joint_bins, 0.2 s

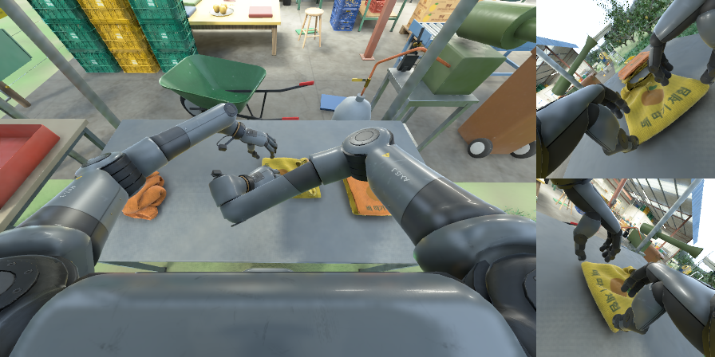R joints 71 15 -103 100 44 -115 157, 461 8 70, 19 -21 -96, 61 -74 28, 45, tips 17 16 123, 26 77 124, 6 78 124, -15 78 121. L joints 53 35 -57 70 112 -56 -71, 595 15 68, -1 -27 -96, 4 96 -27, 45, tips 17 -16 123, 26 -77 124, 6 -78 124, -15 -77 121. Torso joints 709. Base. Head 0 58. Camera 119 0 649, 53 0 -85, 0 -100 0

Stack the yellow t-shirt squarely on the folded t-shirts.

126 126 125 123 126 131 128 119 128 128 128 128 128 128 128 128 128 128 128 128 126 125 128 124 127 129 125 120 128 128 128 128 128 128 128 128 128 128 128 128 128 128 128 128 128 128
